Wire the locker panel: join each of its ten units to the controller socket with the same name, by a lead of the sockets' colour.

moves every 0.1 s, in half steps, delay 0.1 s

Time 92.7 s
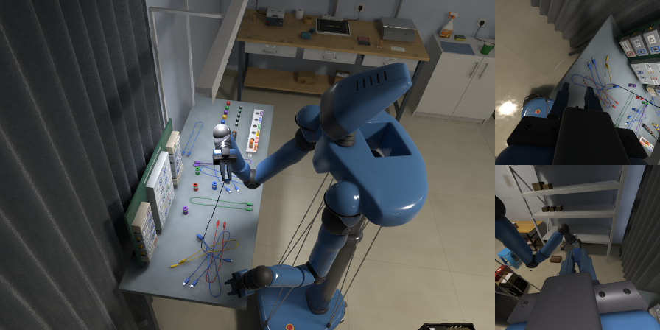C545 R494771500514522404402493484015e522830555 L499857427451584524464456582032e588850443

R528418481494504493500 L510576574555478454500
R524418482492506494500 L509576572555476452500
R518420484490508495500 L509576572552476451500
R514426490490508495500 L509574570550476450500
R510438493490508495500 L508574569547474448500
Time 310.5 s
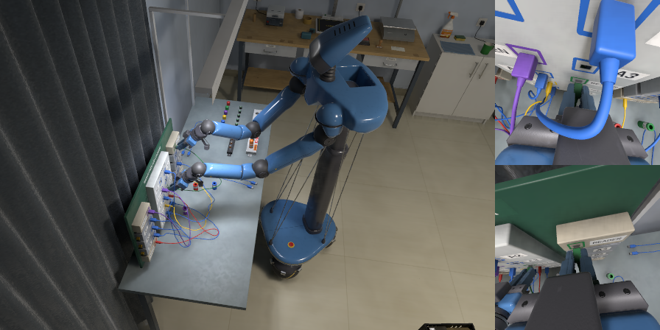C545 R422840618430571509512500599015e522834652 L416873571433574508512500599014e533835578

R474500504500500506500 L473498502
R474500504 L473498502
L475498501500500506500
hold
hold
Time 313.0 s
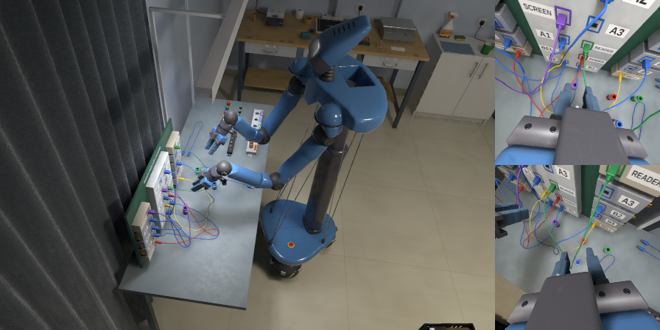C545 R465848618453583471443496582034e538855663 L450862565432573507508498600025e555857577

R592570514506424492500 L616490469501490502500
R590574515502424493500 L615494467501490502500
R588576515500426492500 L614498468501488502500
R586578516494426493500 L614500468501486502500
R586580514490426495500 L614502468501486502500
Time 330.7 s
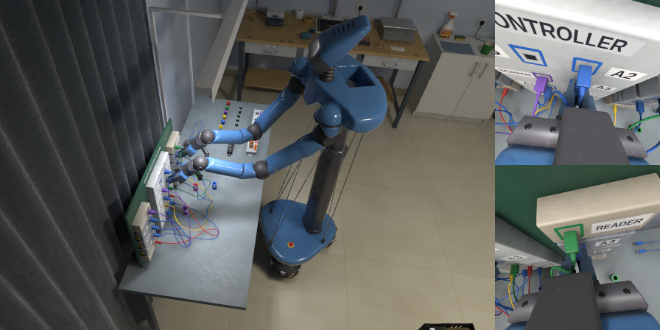C545 R421856618429570509512499599016e526840655 L415857571426567509512500599014e534837578

hold
R500500500
R502498499 L502500499
R512492498499500498500 L510496499
R529486498 L522490497
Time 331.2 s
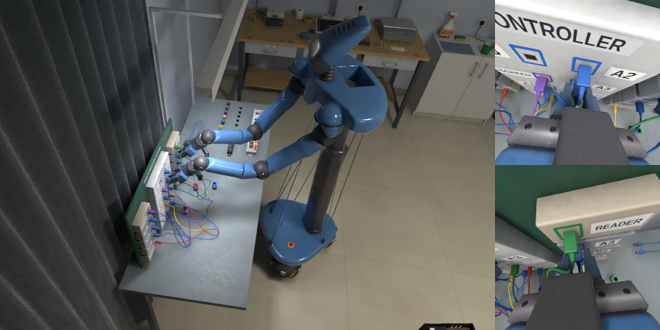C545 R421856618428569509512500599026e526840655 L415856571426566509512500599025e535838578

R553476503500496494500 L544478493
R574474517502490487500 L568470490
R571492554507484481500 L592472485500498500500
R554516590510480476509 L609476480
R528536608509476474500 L618486477502496499500
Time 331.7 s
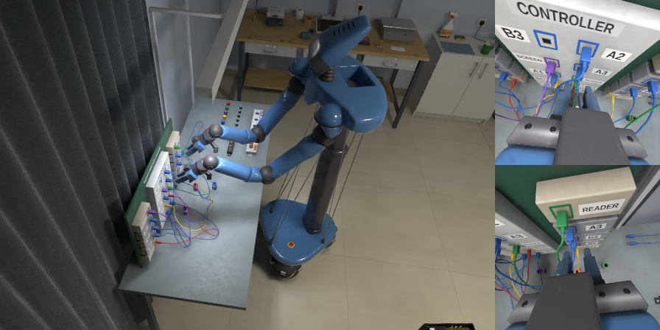C545 R435852623435575505505497600026e531847658 L429851569425566509512500599025e544847577

R508548610508472477500 L622496474502492499500
R495556608504466480500 L623506471501490498500
R489556603501460483500 L624510469501490498500
R486558598496456487500 L626514468502490499500
R483560595491456490500 L626518466501488498500
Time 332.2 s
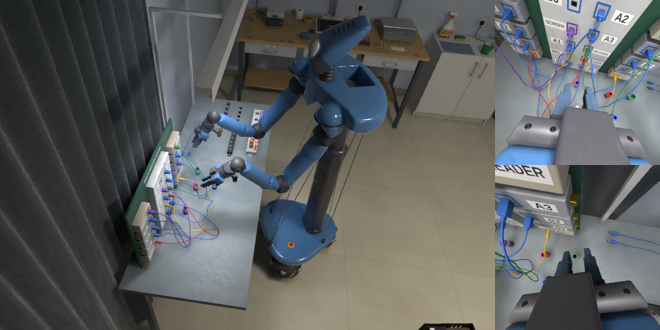C545 R438865652451587493474493596026e532855677 L463850561425566504504499600025e565863576

R478560592487458498500 L625522464499486496500
R475564591484460503500 L623524465499484496500
R474568587484462509500 L621528466499484496500
R472570581484468515500 L617528465498482494500
R472574573485474519500 L600524470500482494500
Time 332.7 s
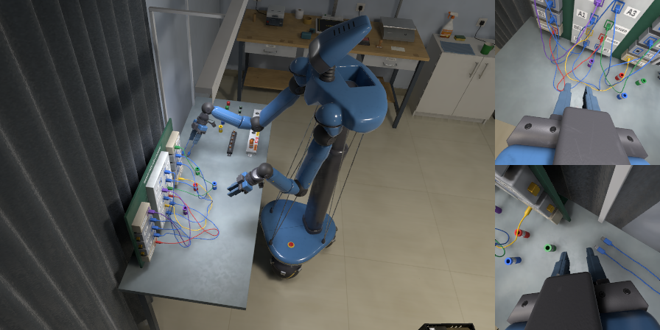C545 R431884679460583462436505577035e531856699 L500856551427568493490499599025e595873582

R469578564487482521500 L580520476500486494500
R473574544491488519500 L553516482498490494500
R480562523494494516500 L532510488499494496500
R488544508497498509500 L515504493499496498500
R494526502499500504500
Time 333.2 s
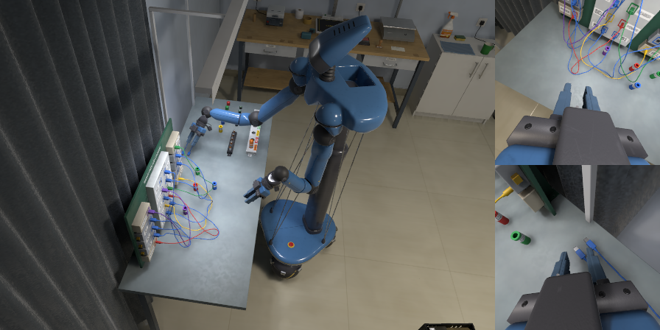C545 R425902692454572448426501567035e530854706 L515860546430570486480500598025e604874587

R499510498
R501502498501500502500
hold
hold
R493506492
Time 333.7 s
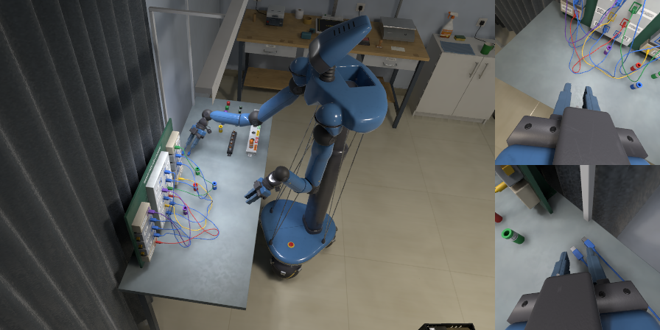C545 R424906692452571448426499567035e530854706 L516860546431571485479501598025e604874587

R487514483 L500500500
R484528480499498498500
R484540482
R490544488
R497540497
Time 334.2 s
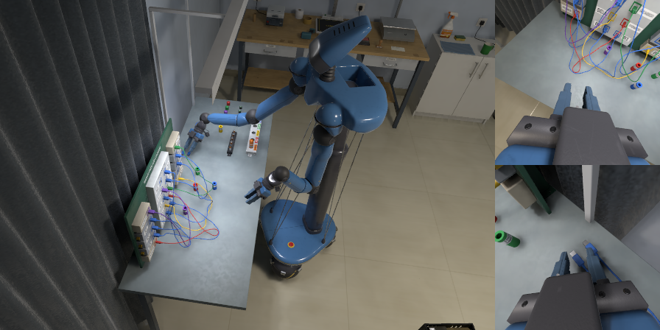C545 R421912688453571447425500566035e524850705 L516860545431571485479501598025e604874587

R500528500
R500518500
hold
hold
R500502500500500500465
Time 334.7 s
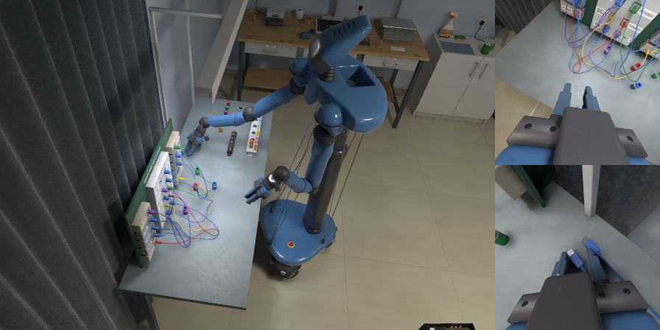C545 R420919687453571447425500566035e520846706 L516860546431571485479501598025e604874587

hold
hold
hold
hold
hold
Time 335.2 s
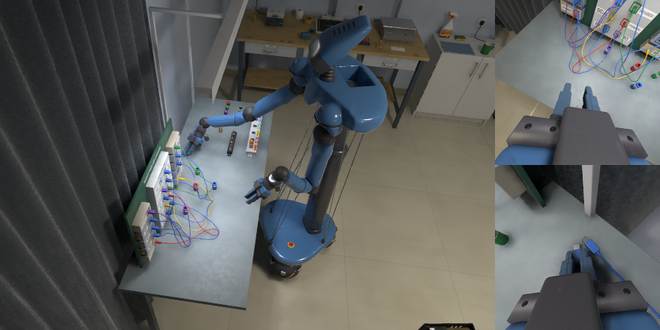C545 R420919687453571447425500566015e520846706 L516860546431571485479501598025e604874587

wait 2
R502488499496498499500
R504472501489498497500
R507446504482496497500
R512422505476494497500
R519396507470490497500
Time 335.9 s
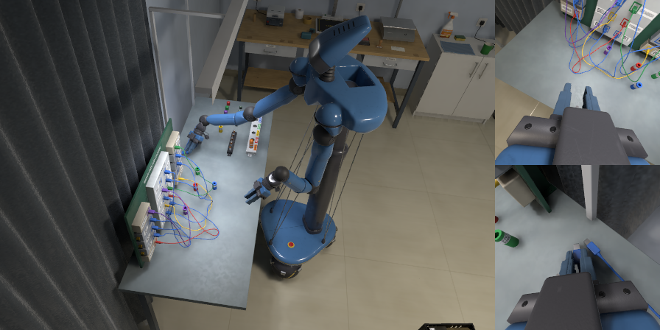C545 R421913688455567441424506565015e522847707 L516861545431571485479501598025e604874587

R526380509468486497500
R531370512472484498500
R533364511475484499500
R534360509480484502500
R534362509485484505500
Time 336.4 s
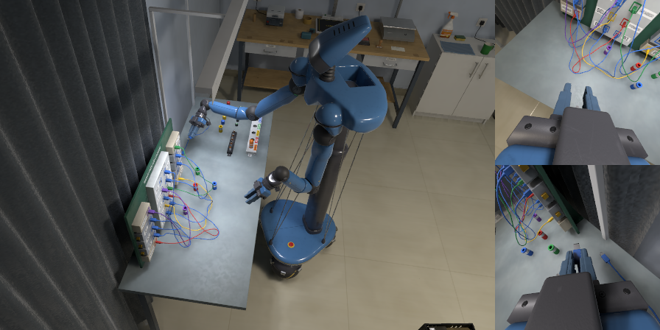C545 R428880690464551422418523552015e526849713 L516860546431571485479501598025e604874587

R533362507487486506500
R533362505492490507500
R531362499494492508500
R527362494495494510500
R526362490497496511500
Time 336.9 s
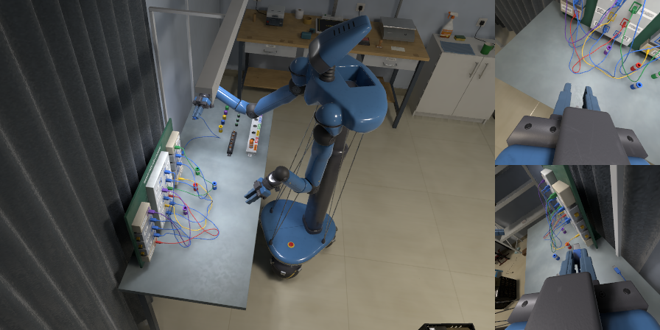C545 R437843692470541414412522541015e525847717 L516860546431571485479501598025e604874587

R527364486497498511500
R528366481497500511500
R531370478497502511500
R534376475496502514500
R536384473496502514500
